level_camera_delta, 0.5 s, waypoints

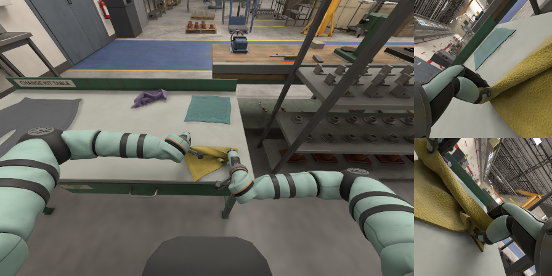R 100 528 336, 0 86 51, 0 -51 86, 12, tips 13 29 104, 17 53 105, 4 53 105. L -85 490 374, 0 98 18, 0 18 -98, 0, tips 13 -35 103, 18 -46 105, 5 -45 104. Base. Head 0 42. Camera 752, 0 76 65, 100 0 0

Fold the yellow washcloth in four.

R501497495503500500531t500476500i500511501m500510501 L500500500t504468480i497523487m499512494 B500500500 E499500
